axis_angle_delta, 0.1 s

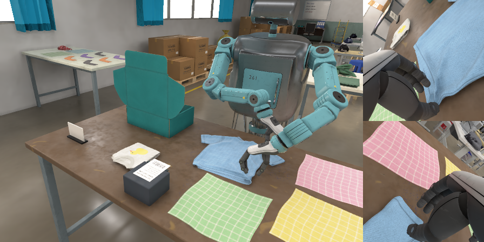R 432 178 867, -1 0 -100, 32 95 -1, 32, tips 15 23 124, 21 70 125, 4 70 125. L 623 156 847, 11 -4 -99, -21 98 -6, 30, tips 15 -25 124, 21 -69 125, 4 -69 125. Base. Camera 1418 344 1395, -76 -50 -42, -56 83 3

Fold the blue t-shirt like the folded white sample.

right position: 0.0 3.0 -2.2; rotation: 0.14 0.00 0.99 3.5; gripper: 3.2; thumb: 0.0 0.0 0.0; index: 0.0 0.0 0.1; middle: 0.0 0.0 0.0
left position: 0.4 -0.7 -0.4; rotation: 0.48 -0.54 0.69 0.2; thumb: 0.0 0.0 0.0; index: 0.0 0.0 0.0; middle: 0.0 0.0 0.0
base: 0.0 0.0 0.0
